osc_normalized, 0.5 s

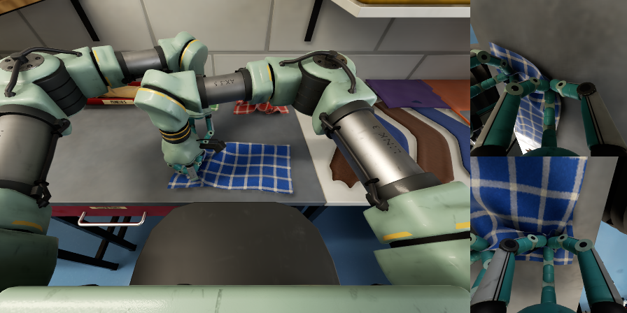R 370 122 793, 1 0 -100, -83 56 -1, 2, tips 0 -12 143, 7 3 140, -7 3 140. L 468 116 805, -37 2 -93, 82 49 -31, 1, tips 0 11 144, 7 -2 141, -8 -2 142. Base. Head 0 52. Camera 101 1 1206, 62 0 -79, 0 -100 0

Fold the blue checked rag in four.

[-0.001, 0.031, 0.000, 0.000, 0.000, 0.000, 1.00, 0.000, -0.030, 0.029, 0.047, 0.023, 0.040, -0.045, 0.029, 0.047, -0.002, -0.002, 0.002, 0.000, 0.013, -0.001, 0.78, 0.000, 0.000, 0.000, 0.000, 0.000, 0.000, 0.000, 0.000, 0.000, 0.000, 0.000, 0.000, 0.000, 0.000]
